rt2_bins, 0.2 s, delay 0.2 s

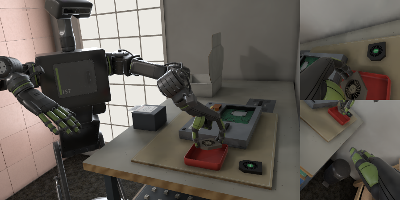R 418 -138 1003, -3 -3 -100, 70 71 -4, 29, tips 55 104 74, 27 143 97, 5 153 102, -17 145 98, -39 121 88. L 601 300 926, 1 0 -100, -17 -99 0, 57, tips 15 -12 124, 24 -84 125, 6 -83 125, -10 -42 56, -22 -41 52. Base. Camera 1193 -136 1290, -88 37 -29, 41 91 -8

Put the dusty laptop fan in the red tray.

0 128 128 128 128 128 128 177 128 128 128 128 128 128 128 128 128 128 128 128 128 128 128 125 126 121 128 127 128 143 128 128 128 128 128 128 128 128 128 128 128 128 128 128 128 128 128 128
